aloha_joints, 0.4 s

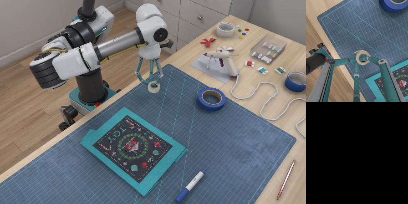R joints -34 141 84 94 -64 102 -60, 573 -116 68, 0 0 -100, 45 -89 0, 8, tips 0 -9 199, 11 8 200, -8 3 198. Torso joints 87. Base. Camera 1035 -725 806, -39 54 -75, 81 59 0
[-0.597, 2.459, 1.460, 1.648, -1.118, 1.784, -1.052, 0.05, 0.000, -0.009, 0.199, 0.011, 0.008, 0.200, -0.008, 0.003, 0.198, 0.087, 0.000, 0.000, 0.000]

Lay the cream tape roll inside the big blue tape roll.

[-0.596, 2.458, 1.461, 1.649, -1.118, 1.784, -1.052, 0.00, 0.000, -0.005, 0.198, 0.003, 0.002, 0.197, -0.003, 0.002, 0.197, 0.087, 0.017, 0.003, 0.014]
